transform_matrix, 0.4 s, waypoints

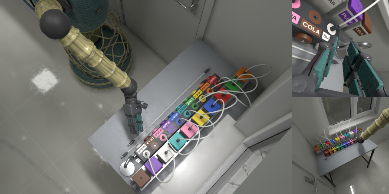R 844 -373 162, 68 -52 -52, -13 -78 62, 22. Base. Camera 1115 -548 1630, -23 22 -95, 74 67 -2
matrix: 0.726 -0.129 0.675 0.844 0.348 -0.778 -0.523 -0.373 0.593 0.615 -0.520 0.162; gripper: 0.022
base: 0.000 0.000 0.000

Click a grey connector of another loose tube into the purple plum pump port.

matrix: 0.832 0.296 0.470 0.839 0.488 -0.794 -0.362 -0.390 0.266 0.531 -0.805 0.135
